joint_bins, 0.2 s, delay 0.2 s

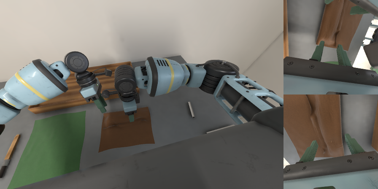R joints 97 19 -86 105 77 -92 -5, 419 -27 49, -1 1 -100, 100 -1 -1, 76. L joints 94 26 -74 89 99 -99 -25, 448 85 89, -38 -19 -91, -92 1 38, 36. Torso joints 451. Base. Head -14 52. Camera 160 -19 500, 60 -15 -78, -25 -97 0

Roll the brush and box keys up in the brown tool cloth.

128 128 128 128 128 128 128 176 128 128 128 128 128 128 128 83 128 128 128 128 128 128
